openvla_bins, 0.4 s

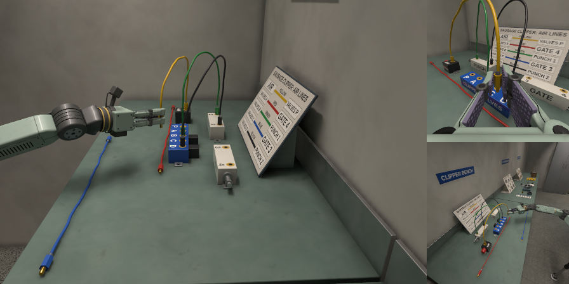R -162 -76 991, 76 -11 64, 65 25 -72, 14. Base. Camera 452, 2 -93 -38

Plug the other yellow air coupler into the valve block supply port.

128 115 145 139 156 113 1 128 128 128
